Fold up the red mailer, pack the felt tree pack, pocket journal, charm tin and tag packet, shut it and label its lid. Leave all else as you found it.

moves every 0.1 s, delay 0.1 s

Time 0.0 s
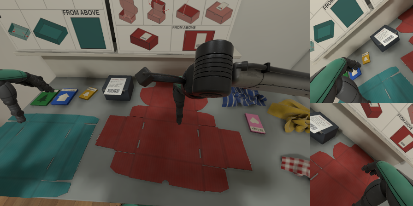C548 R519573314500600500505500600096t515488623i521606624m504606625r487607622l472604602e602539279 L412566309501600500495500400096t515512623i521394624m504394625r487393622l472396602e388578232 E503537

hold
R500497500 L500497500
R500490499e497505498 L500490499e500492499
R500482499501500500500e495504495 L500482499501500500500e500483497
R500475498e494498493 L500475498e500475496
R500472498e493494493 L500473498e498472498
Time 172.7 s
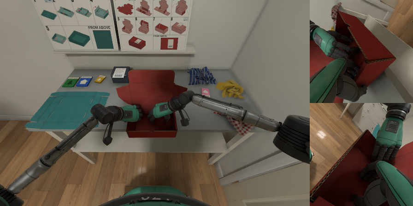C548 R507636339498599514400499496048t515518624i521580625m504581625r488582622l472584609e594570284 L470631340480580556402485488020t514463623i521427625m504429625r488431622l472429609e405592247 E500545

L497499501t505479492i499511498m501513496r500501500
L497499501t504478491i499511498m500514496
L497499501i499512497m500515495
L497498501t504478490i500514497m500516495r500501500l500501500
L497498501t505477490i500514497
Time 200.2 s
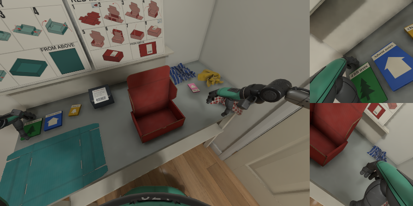C549 R572607339497600505449495586070t516504624i521589625m504589625r488590622l472592608e628542246 L341638328505600498545496411096t515523617i521383618m504383619r487382615l472385595e374546238 E500545

L500503500
L500504500
L500503500
L500503500
L500503500
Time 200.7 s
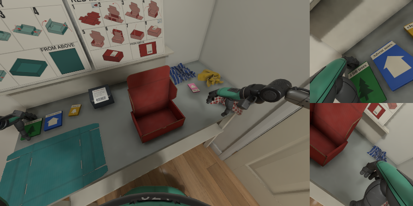C549 R572607339497600505449495586070t516504624i521589625m504589625r488590622l472592608e628542246 L341640328506600498545496411096t515523617i521383618m504382619r487382615l472385595e374547238 E500545

L500503499
L500504499499500500500
hold
hold
hold
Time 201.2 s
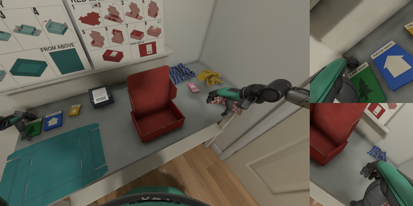C549 R572607339497600505449494586070t516504624i521589625m504589625r488590622l472592608e628542246 L341640328505600498545497411096t515523617i521383618m504383618r487382615l472385595e374548239 E500545

Lt493497502
Lt494490504
Lt494491504
Lt497490503
Lt499485505
Lt499486504
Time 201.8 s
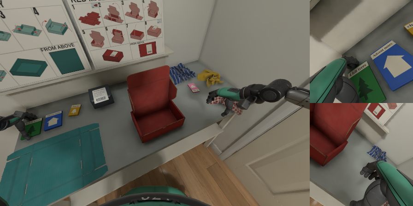C549 R572607339497600505449494586070t516504624i521589625m504589625r488590622l472592608e628542246 L341640328505600499544497411096t508514621i521383618m504383618r487382615l472385595e374548239 E500545

Lt498485503
Lt497484503
Lt497485502
Li500501500
Li500502501m500502501
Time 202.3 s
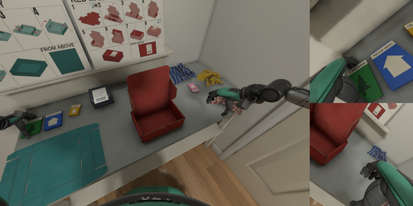C549 R572607339497600505449494586070t516504624i521589625m504589626r488590622l472592608e628542246 L341640328505600498545496411096t505504624i521382617m504381618r487381615l472385595e374548239 E500545

Lt500488502i500503501r500502501
L500503500
L500498500
L500489499
L502469497
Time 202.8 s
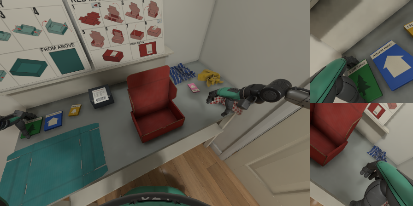C549 R572607339497600505449495586070t516504624i521589625m504589625r488590622l472592608e628542246 L342639328505600497545495411096t504502624i521381616m504381618r487381615l472385595e374546238 E500545

L509452494501502500500
L530452490501509500500i500504502
L553465486500517500500
L570480483499522500500
L577490482499525500500
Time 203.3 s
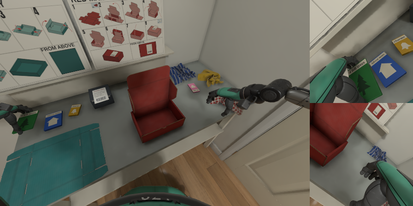C549 R572607339497600505449495586070t516504624i521589625m504589625r488590622l472592608e628542246 L352621324504600498534497406096t504501624i521381616m504380618r487381615l472385595e373523234 E500545

L581495482499527500500
L582496482500527500500
L583496481500527500500
L583495481500527500500
L583495481499527500500
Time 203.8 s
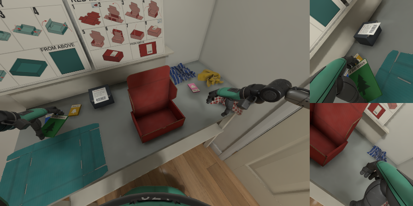C549 R572607339497600505449495586070t516504624i521589625m504589625r488590622l472592608e628542246 L396616313501600497484497401096t504501624i521381616m504380618r487381615l472385595e376511230 E500545

L583495481499527500500
L582496481499526500500
L581495482500526500500
L580495485500525499500
L578495488500522499500
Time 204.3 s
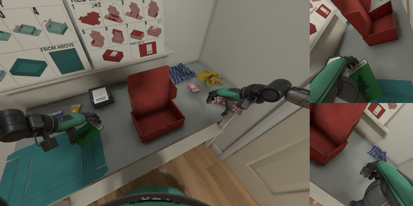C549 R572607339497600505449495586070t516504624i521589625m504589625r488590622l472592608e628542246 L438613304498600497441496420096t504501624i521381616m504380618r487381615l472385595e373526235 E500545

L572496497501516500500e508596521
L566497507501511500500e522593531
L565498516501508501500e538585543
L567499523501504501500e551574549
L568499527
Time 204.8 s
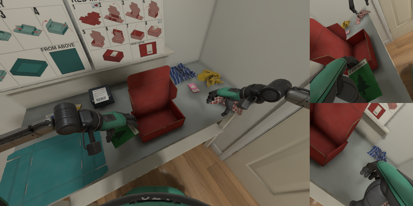C549 R572607339497600505449495586070t516504624i521589625m504589625r488590622l472592608e628542246 L474612307496600498423496436096t504501624i521381616m504380618r487381615l472385595e387571253 E500545

L567499529502500501500
L562500533
L554501539502500500500
L537506544
L516513547
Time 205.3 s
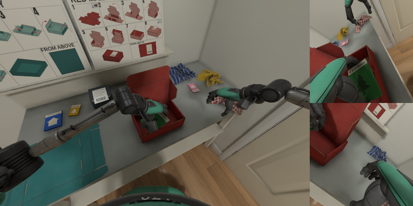C549 R572607339497600505449495586070t516504624i521589625m504589625r488590622l472592608e628542246 L505612325493600500423495437096t504501624i521381616m504380618r487381615l472385595e417584275 E500545

L502525536
L497535519502499499500
L497543504
L498544500
L498538499
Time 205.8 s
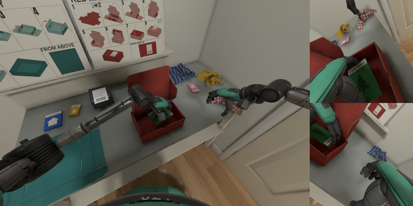C549 R572607339497600505449495586070t516504624i521589625m504589625r488590622l472592608e628542246 L507628337494600501423496436096t504501624i521381616m504380618r487381615l472385595e421587274 E500545

L499525499
L499513500500500500500
hold
hold
hold
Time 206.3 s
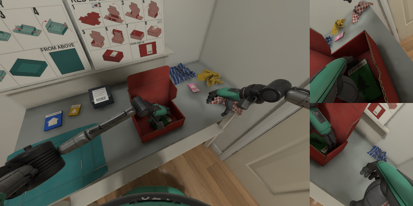C549 R572607339497600505449495586070t516504624i521589625m504589625r488590622l472592608e628542246 L507637337494600501423496436096t504501624i521381616m504380618r487381615l472385595e422589273 E500545

hold
Lt500495501i500502501m500501501r500501500
L501499499t500501500i500499500m500499500r500499500
L502498499i500499499m500499499r500499499l500499499
L502497499t500502499i500498498m500498498r500498499l500498498
L502497500t500503499i500498498m500498498r500497498l500497497
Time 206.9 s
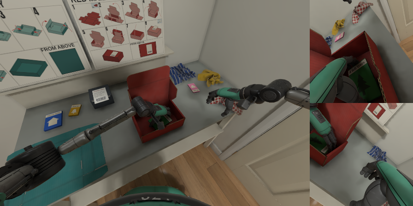C549 R572607339497600505449495586070t516504624i521589625m504589626r488590622l472592608e628542246 L507637337494600501423496436096t504503624i521380615m504379617r487380614l472385595e422589273 E500545

L502494500t500503497i500497497m500497497r500496497l499496496
L500475499t503512495i500497498l499496496
L499454497t504516494i500499500m500501500r500500499l499498498
L499445490t505516495i500502502m500503502r500503502l500499500
L498450479t504510496i500505503m500504502r500504503e489489506
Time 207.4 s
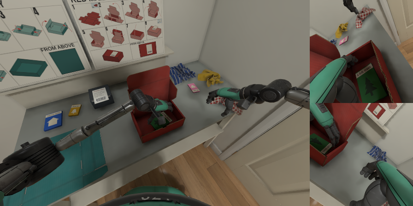C549 R572607339497600505449495586070t516504624i521589625m504589625r488590622l472592608e628542246 L508621335494600502423497436096t508519618i521377614m504378616r487377612l472384593e420586275 E500545

L488468461t505506498r500503502e476495492
L473487448t505503499e462498475
L452498449
L435499458t502501499
L428500465
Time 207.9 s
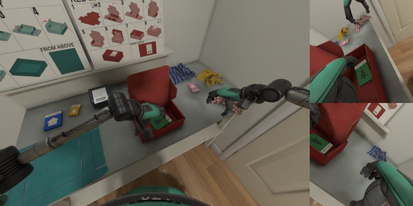C549 R572607339497600505449494586070t516504624i521589625m504589625r488590622l472592608e628542246 L490613313494600502423497436096t515525616i521381616m504380617r487380614l472383592e398580261 E500545

L429501469
L431500477499496500500
L430500486499491500500
L428500499499485500500
L426500514499478499500
